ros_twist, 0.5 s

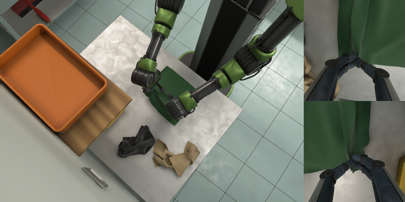R 400 -93 865, 10 0 -99, 99 -6 10, 0, tips 0 -7 143, 12 4 146, -12 6 146. L 409 99 864, 10 -1 -99, -99 6 -10, 0, tips 0 9 145, 12 -3 146, -12 -4 146. Base. Camera 729 210 2141, -21 -19 -96, -66 75 0

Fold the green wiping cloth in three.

right_twist: {linear: {x: -0.046, y: 0.001, z: 0.046}, angular: {x: -0.01, y: -0.11, z: 0.00}}
right_gripper: {position: 0.000}
right_thumb: {thumb_x: 0.000, thumb_y: 0.000, thumb_z: 0.000}
right_index: {index_x: 0.000, index_y: 0.000, index_z: 0.000}
right_middle: {middle_x: 0.000, middle_y: 0.000, middle_z: 0.000}
left_twist: {linear: {x: -0.046, y: 0.003, z: 0.046}, angular: {x: -0.01, y: -0.11, z: 0.00}}
left_gripper: {position: 0.000}
left_thumb: {thumb_x: 0.000, thumb_y: 0.000, thumb_z: 0.000}
left_index: {index_x: 0.000, index_y: 0.000, index_z: 0.000}
left_middle: {middle_x: 0.000, middle_y: 0.000, middle_z: 0.000}
cmd_vel: {linear: {x: 0.000, y: 0.000}, angular: {z: 0.000}}
